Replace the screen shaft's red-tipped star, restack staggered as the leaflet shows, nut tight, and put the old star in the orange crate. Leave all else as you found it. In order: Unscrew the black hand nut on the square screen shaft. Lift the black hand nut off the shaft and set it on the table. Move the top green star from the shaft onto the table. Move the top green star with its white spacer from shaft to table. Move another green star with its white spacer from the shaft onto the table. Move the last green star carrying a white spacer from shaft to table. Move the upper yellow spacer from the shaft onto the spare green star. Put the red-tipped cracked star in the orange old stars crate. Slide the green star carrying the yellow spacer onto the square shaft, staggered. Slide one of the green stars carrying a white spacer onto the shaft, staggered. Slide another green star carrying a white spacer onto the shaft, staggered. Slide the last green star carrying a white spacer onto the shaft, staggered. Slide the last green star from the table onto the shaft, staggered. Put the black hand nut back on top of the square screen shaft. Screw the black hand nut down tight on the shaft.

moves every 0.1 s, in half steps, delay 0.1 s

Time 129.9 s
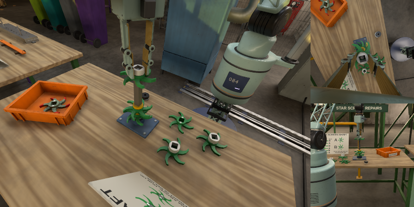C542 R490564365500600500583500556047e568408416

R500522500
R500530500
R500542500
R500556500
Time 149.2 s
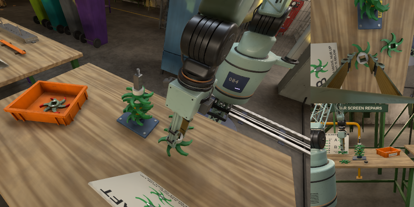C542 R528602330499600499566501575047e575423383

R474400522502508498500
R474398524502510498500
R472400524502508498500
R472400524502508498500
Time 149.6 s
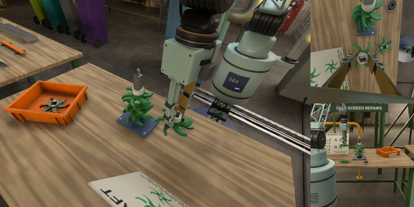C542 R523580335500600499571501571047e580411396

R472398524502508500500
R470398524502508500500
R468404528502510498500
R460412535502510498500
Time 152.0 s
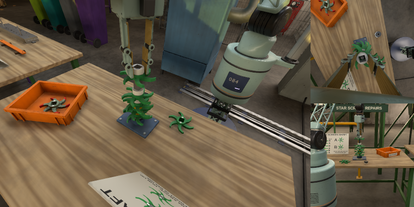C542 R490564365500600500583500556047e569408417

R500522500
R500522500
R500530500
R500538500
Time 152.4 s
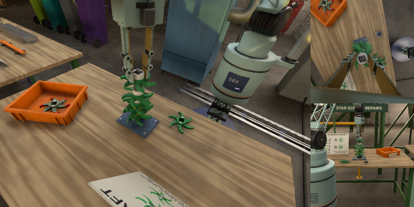C542 R490569365500600500583500556047e566410415

R500534500
R500524500
R500510500
hold
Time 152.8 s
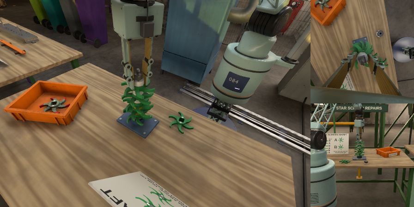C542 R490575365500600499583500556047e564412414

hold
R500502500500500500524
hold
hold
hold
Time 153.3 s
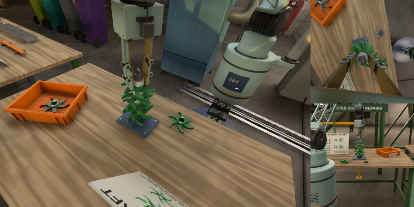C542 R490575365500600500583500556064e564412414

hold
hold
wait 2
R500472500
R500442500
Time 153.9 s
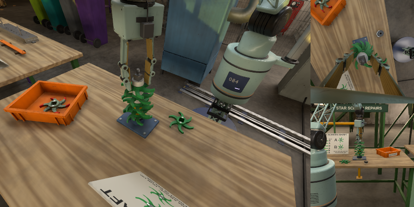C542 R490573365500600499583500556071e565411414

R502414500
R502404500
R518402501
R538414503502498498500
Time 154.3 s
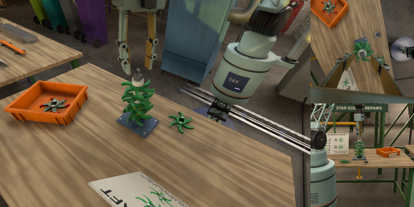C542 R491553365499600499583501556071e574403420

R570450503502496498500
R596486504500496498500
R608502503500496498500
R608508505502494498500
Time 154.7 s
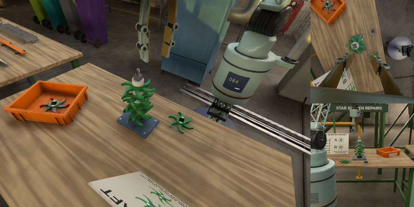C542 R510547366499600499581502559071e589394424

R600528505502494496500
R588554504500494496500
R564580502500494496500
R546594503500494496500
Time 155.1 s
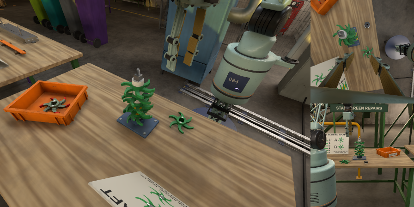C542 R529557367498600499578502562071e595391422

R530604502500494496500
R526606502500496496500
R526604502500496498500
R524604502498494500500
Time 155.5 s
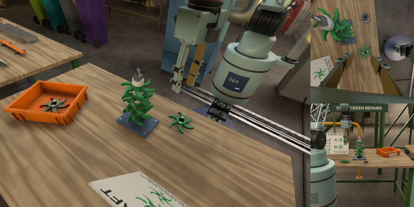C542 R535581367500600501576499565071e586400412

R524602502498494500500
R524602502498496500500
R524600502498496500500
R520594501498496502500
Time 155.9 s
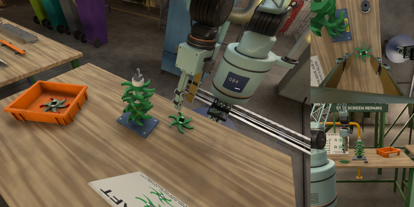C542 R540604367501600500573499568071e575412400

R514576501
R508552501
R504526500
R502508500
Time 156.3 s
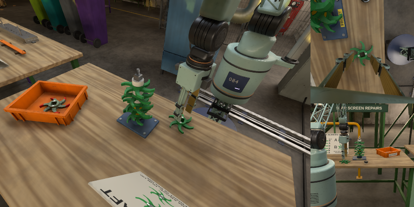C542 R542616367500600500573500569071e570420393

hold
R500498500500498500500
hold
hold
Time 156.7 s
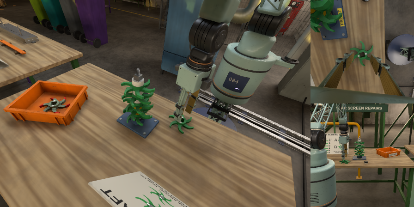C542 R542616367500600500572500569071e570420393

R500520500
R500538500
R498544500
R500534500
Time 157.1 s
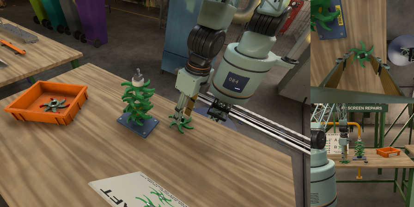C542 R542623368501600500572500569071e566425390

R500518498
R500506500
hold
R500500500500500500460
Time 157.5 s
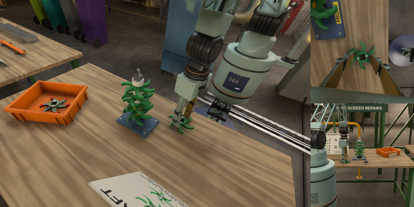C542 R542625367500600500572500569071e565427389

R500500500500500500460
R500500500500500500460
R500500500500500500460
hold
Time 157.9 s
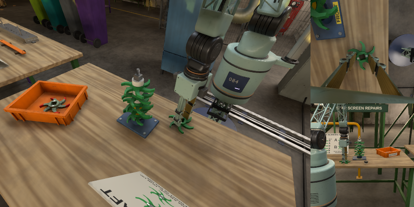C542 R542625367500600500572500569047e565427389

hold
hold
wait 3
R500476500
R500448500
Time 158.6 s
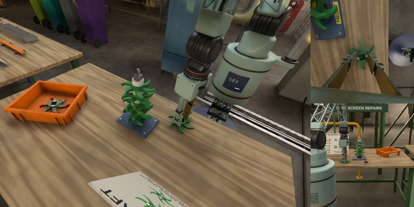C542 R542624367500600500572500569047e566425390

R500420502
R496408500500502500500
R490402499
R482402499502504498500
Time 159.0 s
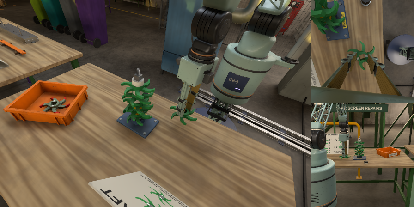C542 R541604367499600499572501569047e576411400

R478406499502506498500
R476404498502506498500
R474404498
R474404498500504498500
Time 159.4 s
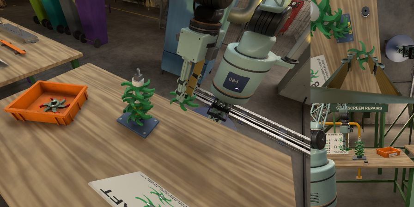C542 R536582367500600500575500566047e586400411

R474404498500506500500
R474404498502506500500
R472404498502506500500
R464408498502506498500
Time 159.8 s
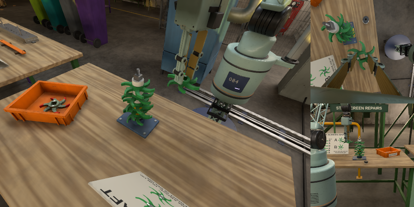C542 R531561367499600499578501563047e594392421

R446422498500506498500
R426440495500506498500
R410464494500506500500
R402484495502506502500
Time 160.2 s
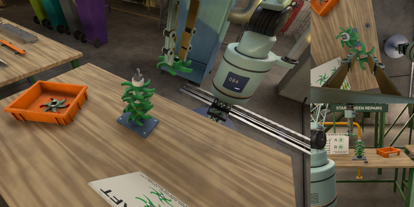C542 R516547366501600499580499560047e591393424

R398498495
R400504495500504502500
R412510494500506504500
R432518495
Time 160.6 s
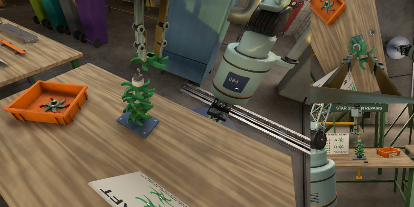C542 R495547365502600500582498557047e577401421

R460526497
R482532501
R494522500
hold
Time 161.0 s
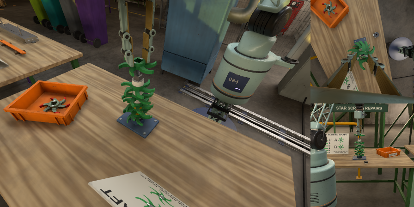C542 R490552365500600500583500556047e573404419

hold
hold
R500518502500502500500
R500536502
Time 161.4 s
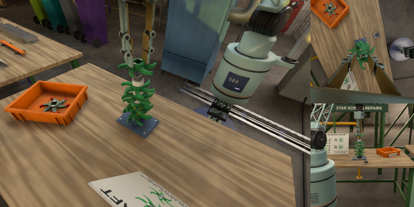C542 R490553365500600500583500556047e572404419

R500540500
R500530500
R500524500
R500520500
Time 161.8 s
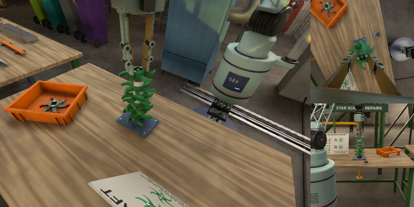C542 R490561365500600500583500556047e570407417

R500518500
R500518500
R500512500
hold
